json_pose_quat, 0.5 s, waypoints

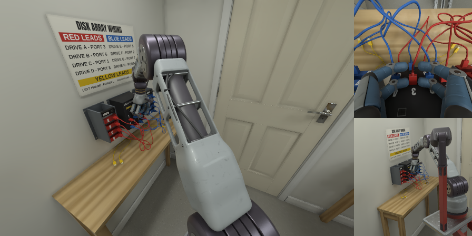R 954 -146 1019, 6 9 -99, -40 91 6, 18, tips 18 -17 130, 18 17 130, -18 17 131, -18 -17 130. Base. Camera 277 132 1414, 65 -56 -51, -65 -76 0
{"arm": {"position": [0.954, -0.146, 1.019], "rotation": [0.040, -0.203, 0.978, 0.040], "gripper": 0.018, "thumb": [0.018, -0.017, 0.130], "index": [0.018, 0.017, 0.130], "middle": [-0.018, 0.017, 0.131], "ring": [-0.018, -0.017, 0.130]}, "base": [0.000, 0.000, 0.000]}

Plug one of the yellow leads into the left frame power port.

{"arm": {"position": [0.947, -0.148, 1.037], "gripper": 0.017, "thumb": [0.018, -0.017, 0.131], "index": [0.018, 0.016, 0.130], "middle": [-0.018, 0.017, 0.130]}}
